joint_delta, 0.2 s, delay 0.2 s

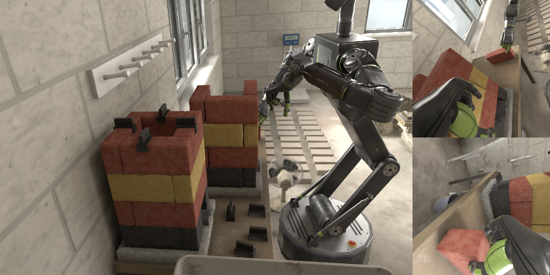R joints 15 70 -60 121 29 -17 -28, 368 -213 89, 60 -4 -80, 9 100 1, 32, tips 16 15 124, 16 79 125, 6 45 63, -10 43 56, -22 42 51. L joints 52 76 -39 133 95 -68 -10, 353 219 340, 7 4 -100, -47 88 0, 42, tips 15 -7 124, 15 -86 125, 6 -43 74, -10 -40 66, -21 -39 59. Torso joints 460. Base. Camera 659 1381 813, 0 -90 -44, -100 4 -7

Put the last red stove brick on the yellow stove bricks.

R500502501503500501500485t502531492i503469492m500499501r500499500l500500500 L428400383545261565531499t500500500i500500500m500500500r500500500l500500500 B500500500
